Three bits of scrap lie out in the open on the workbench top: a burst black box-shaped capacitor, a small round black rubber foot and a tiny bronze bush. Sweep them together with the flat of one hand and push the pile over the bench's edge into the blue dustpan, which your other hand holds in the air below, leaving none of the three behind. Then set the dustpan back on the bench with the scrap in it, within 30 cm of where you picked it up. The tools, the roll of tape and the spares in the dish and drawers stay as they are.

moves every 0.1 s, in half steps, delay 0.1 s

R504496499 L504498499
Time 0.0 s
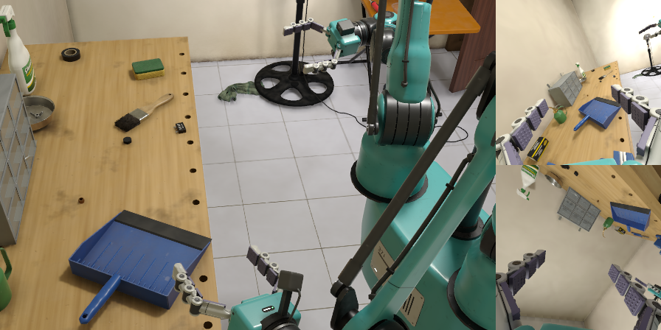C541 R530686569407507465535530411116e585604539 L489672393448507585584525549116e582603386

R504502499 L504502499
R504516499e501518502 L504516499e499518498
R502534499e499538504 L502534499e497536499
R502552499e500554506 L502552499e497552497
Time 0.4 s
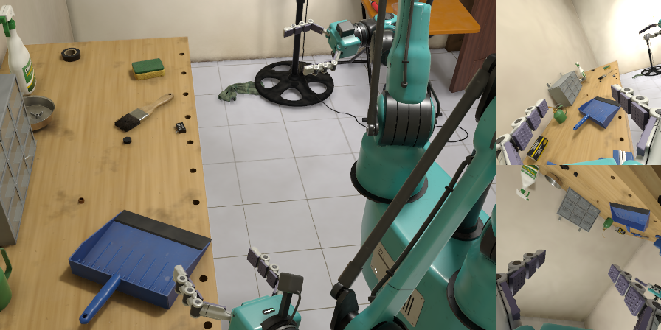C541 R530689569406507465535530411116e585607539 L489675393448507585584525549116e582606385

R502558499e499560509 L502558499e494558496
R502558499e500560506 L504556499e497558497
R504554499e501558502 L504554499e499558498
R504546499e500552494 L504546499e503554503
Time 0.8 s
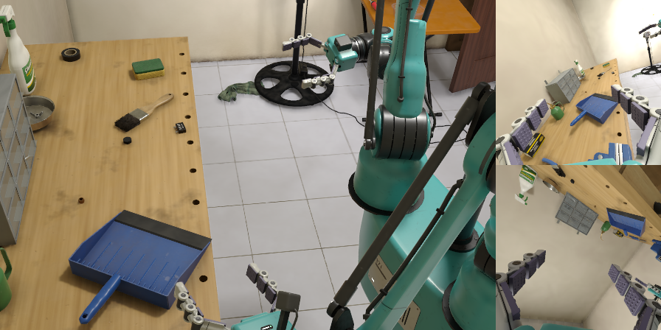C541 R530699569406507465535530411116e585617540 L489685393448507585584525549116e581616385

R504530499e498538488 L504532499e506542504
hold
hold
hold
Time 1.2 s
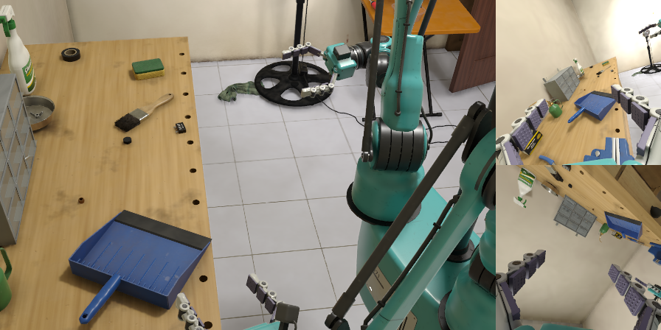C541 R530703569407507465535530411116e585622538 L489689393448507585584525549116e582621386

hold
R481508500513500502460 L496504506497502499460
R458516502528500501460 L488510513494502500460
R437524503540500498460 L478516521489504500460
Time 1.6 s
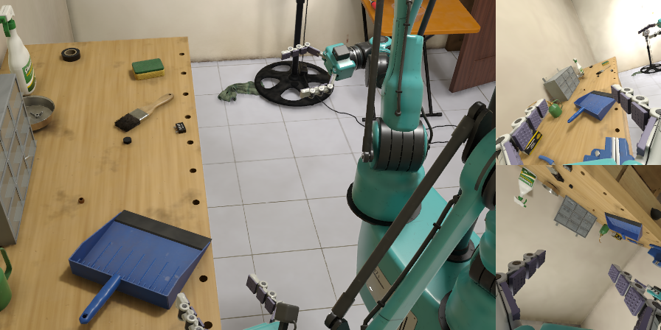C541 R527705569407509466535535413110e584622538 L488690394449509585584525548107e582621386

R429526502544500499460 L471522525484506497460
R424526502548498498460 L466528529482508496467
R424526502548498498460 L463532533479508495500
R424526502550498497460 L460532536477508496500
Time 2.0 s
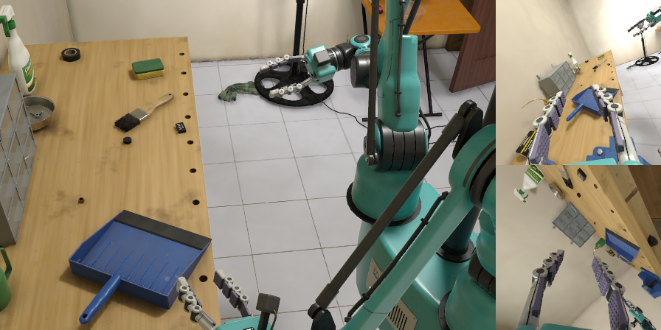C541 R514709570407518468537557426034e578621536 L482695399453518586586528542050e579622388

R422526503550496497479 L458532536477508496500
R423524504549496495500 L460532536476510494500
R423524504549494493500 L462532535476510494500
R422524503549494493500 L461530533476510494500
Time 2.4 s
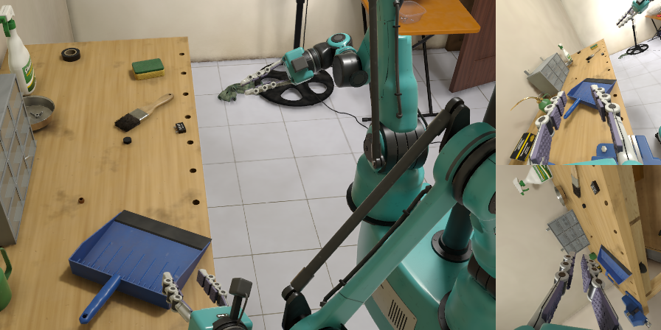C541 R500714571409529472540574446014e572620533 L475701405459531585590530532050e575623390

R424524502549492493500 L463530533476510494500
R424524502548490491500 L463528533476510494500
R423522504548490491500 L465528532476510494500
R423522504547488489500 L465528532478510493500
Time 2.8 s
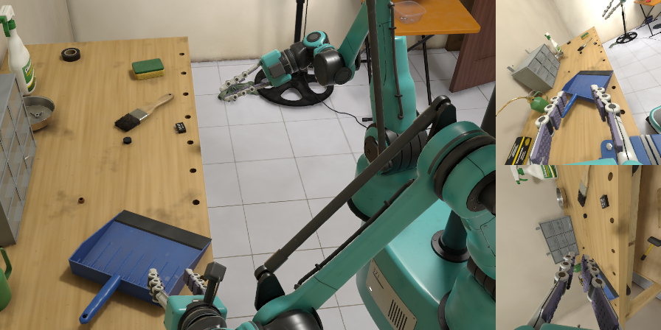C541 R486719571412541477546584471014e567619530 L468707411465545583593530522050e570625393

R423522504547488489500 L467528531478512493500
R424522502547486489500 L467526531478512493500
R425522504545486488500 L468526529478512493500
R425522504545484488500 L468524529478512493500
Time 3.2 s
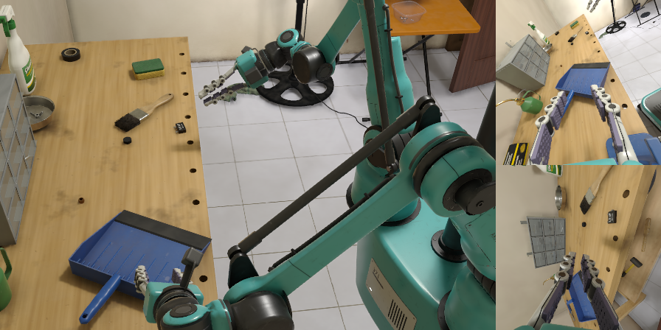C541 R473724572416552482553585498014e561619527 L461712416474556578595528512050e565628395

R425522504544484486500 L468526529478512493500
R424524502544482486500 L468526529478512493500
R424524502544480486500 L468526529478512493500
R427524503541480485500 L468526529478512493500
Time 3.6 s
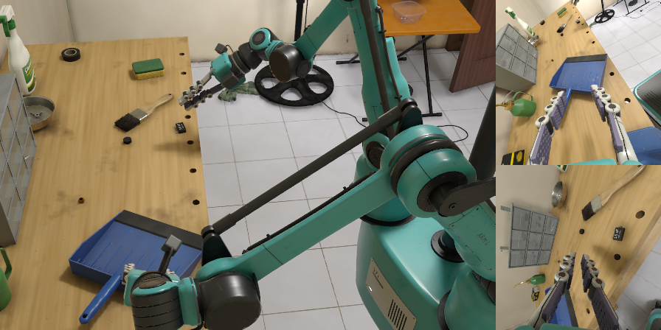C541 R459729572423562488559577525014e555620526 L455717421482567572597524501050e560631398

R427524503541478485500 L468526529478512493500
R429524502539478484500 L468526529478512493500
R429524502539476484500 L468526529478514493500
R429524502538476482500 L468526529479514495500
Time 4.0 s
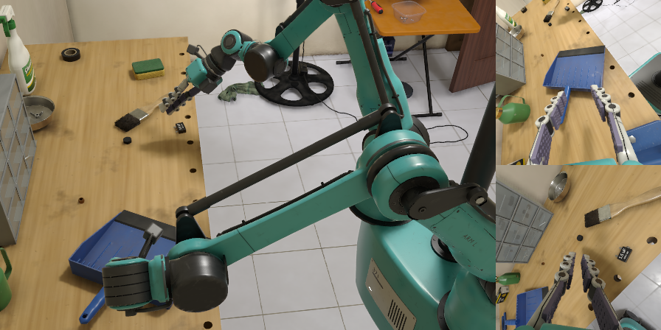C541 R446734573430572494560563549014e548623526 L449722426491576564598519491050e553637402

R429526502538474482500 L468526529481514494500
R430528502536472483500 L468528529481514494500
R431528504534472483500 L468528529480514492500
R433528503534472481500 L468530529480516492500
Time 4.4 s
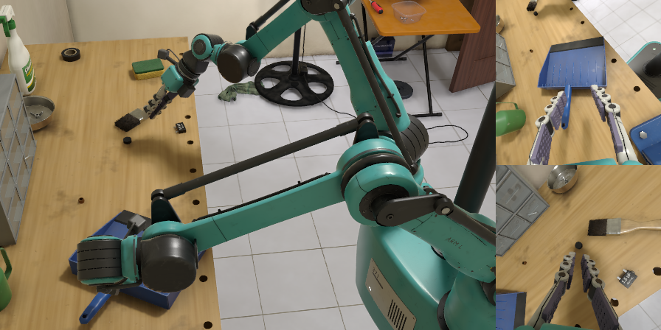C541 R434739574439579500556543570014e539628526 L443727431500583555597513480050e546645406

R433530503534470481500 L465530527481516494500
R435530502534470481500 L468530529481516494500
R435532502531468480500 L467530527481516494500
R437534502529468481500 L470528528483516493500
